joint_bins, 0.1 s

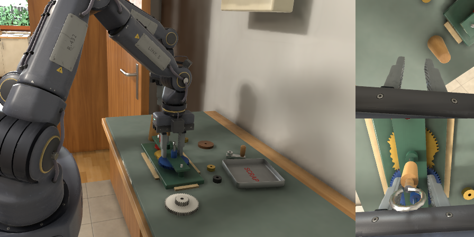R joints -58 52 -44 97 20 51 104, 443 -14 945, 0 0 -100, 100 -7 0, 40. L joints -32 37 -46 86 6 65 118, 512 239 1028, 0 0 -100, -79 -61 0, 31. Torso joints 544. Base. Camera 106 -772 1330, 40 86 -32, 91 -40 5

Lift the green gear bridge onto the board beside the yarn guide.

127 127 127 127 127 130 129 78 128 128 128 128 128 128 128 73 128 128 128 128
